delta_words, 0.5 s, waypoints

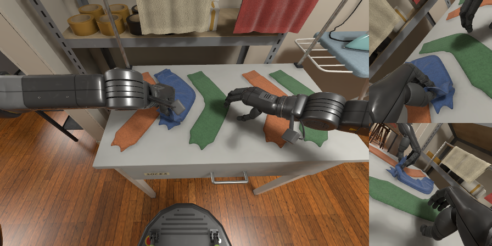R 171 389 321, -35 89 29, -68 -45 58, 47, tips 15 16 125, 21 78 125, 4 78 125, -12 78 122, -28 80 110. L -55 382 313, 3 100 6, -38 7 -92, 0, tips 15 -41 124, 22 -52 126, 3 -49 124, -12 -47 121, -28 -49 109. Base. Head 0 46. Camera 1252, 0 82 57, 100 0 0

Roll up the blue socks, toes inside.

R near 1 tipaway 0t500500500i500501500m500500500r500499500l500500500 L left 4 down 9 near 9 tipaway 11 tipright 4t506465481i497523489m501508496r500500500l500500500 B500499500
